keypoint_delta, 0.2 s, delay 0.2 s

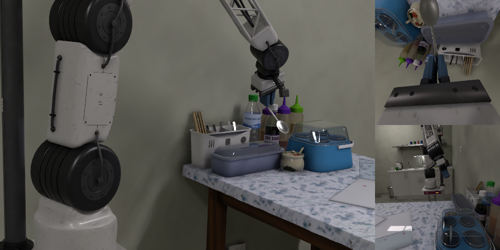R 267 302 1998, 7 88 47, -81 32 -48, 7. Camera 558, 1 19 98, 100 -4 0

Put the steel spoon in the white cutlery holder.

R484494583455487521464479529
